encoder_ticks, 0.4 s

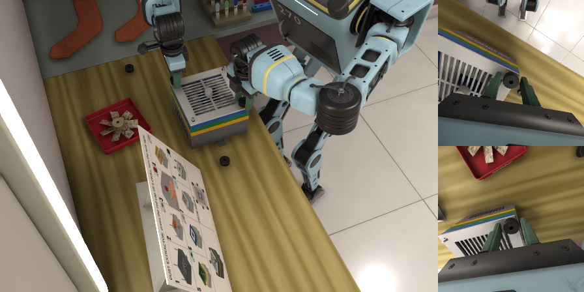R joints 108 39 -86 107 85 -92 89, 479 -166 141, 0 0 -100, -37 -93 0, 40. L joints 117 22 -97 117 89 -83 -89, 380 39 140, 0 -1 -100, 7 100 -1, 40. Torso joints 423. Base. Camera 1068 720 1240, -39 -44 -81, -76 65 0
3274,2491,1075,3264,3010,1004,3064,40,3375,2295,946,3381,3056,1099,1037,40,423,0,0,2048

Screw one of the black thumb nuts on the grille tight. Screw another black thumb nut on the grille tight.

3282,2491,1066,3266,3013,1009,2629,40,3371,2297,952,3382,3053,1095,1474,40,423,0,0,2048
